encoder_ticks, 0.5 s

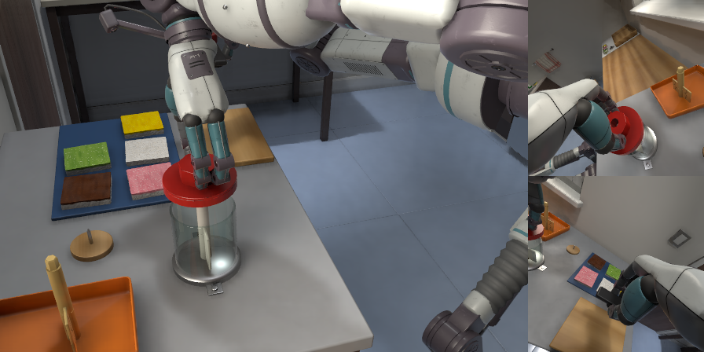R joints 21 71 63 130 75 -111 37, 456 -561 227, 0 -1 -100, 93 -38 0, 22, tips 22 36 153, 29 77 154, 6 78 154. L joints 156 -18 -105 66 111 -115 153, 659 -285 188, 0 -1 -100, -21 -98 1, 44, tips 21 -25 153, 30 -91 154, 6 -88 154. Torso joints 286. Base. Camera 966 285 599, -49 -67 -56, -80 60 0
2283,2860,2765,3527,2900,781,2473,22,22,36,153,29,77,154,6,78,154,3822,1841,850,2794,3306,745,3785,44,21,-25,153,30,-91,154,6,-88,154,286,0,0,2048

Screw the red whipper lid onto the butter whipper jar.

2283,2860,2765,3527,2901,780,2473,7,22,47,151,30,70,152,6,75,153,3788,1846,866,2806,3275,740,3806,29,23,-52,146,29,-73,150,6,-78,151,286,0,0,2048
